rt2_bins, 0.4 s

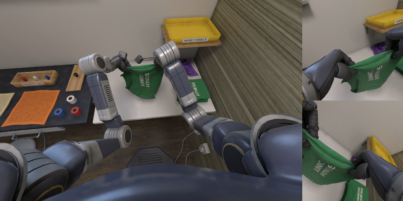R 557 -91 1103, 14 -5 -99, 99 0 14, 1, tips 16 36 126, 22 53 126, 2 51 127, -13 48 122, -28 49 110. L 558 63 1102, 12 -42 -90, -99 0 -14, 2, tips 15 -35 125, 21 -52 126, 1 -52 126, -13 -47 121, -27 -49 109. Base. Head -6 60. Camera 100 -7 1537, 49 -5 -87, -11 -99 0

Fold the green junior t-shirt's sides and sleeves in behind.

0 128 128 130 128 127 128 255 128 128 128 128 128 128 128 128 128 128 128 128 128 128 128 128 128 130 128 127 128 255 128 128 128 128 128 128 128 128 128 128 128 128 128 128 128 128 128 128 128 128
